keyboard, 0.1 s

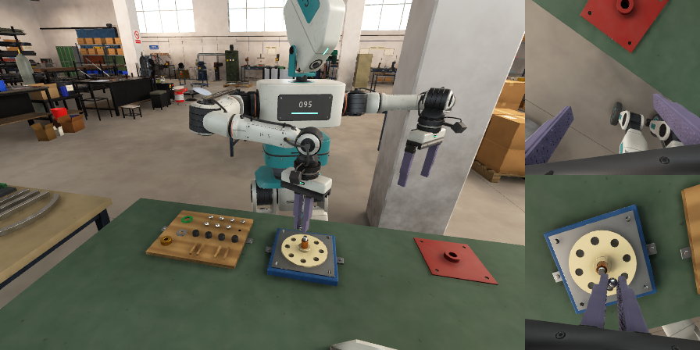R 117 451 598, 0 100 1, -80 -1 60, 15. L 520 373 764, 1 100 0, -85 1 -52, 128. Base. Camera 539, 0 43 90, 100 -1 0

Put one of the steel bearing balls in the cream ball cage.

R> d14 f5 s7 x2
